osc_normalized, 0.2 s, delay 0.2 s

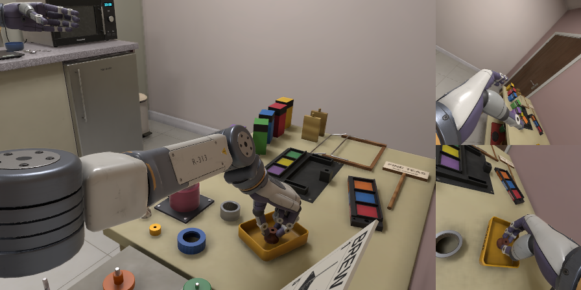R 555 -626 32, 0 0 -100, 77 -63 1, 11, tips 16 33 124, 24 60 125, 6 58 126, -10 43 56, -22 42 51. L 587 49 386, 28 -94 -17, -96 -27 -6, 96, tips 15 12 123, 21 -106 124, 4 -106 125, -13 -107 122, -28 -104 102. Camera 30 -847 471, 75 51 -42, 57 -82 2

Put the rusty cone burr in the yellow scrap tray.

[0.000, 0.000, 0.024, 0.000, 0.000, -0.028, 0.26, 0.000, -0.030, 0.004, 0.000, 0.060, 0.000, 0.000, 0.071, -0.003, 0.000, -0.010, 0.025, -0.002, -0.006, 0.019, 0.000, 0.000, 0.000, 0.000, 0.000, 0.000, -1.00, 0.000, 0.000, 0.000, 0.000, 0.000, 0.000, 0.000, 0.000, 0.000, 0.000, 0.000, 0.000, 0.000, 0.000, 0.000]
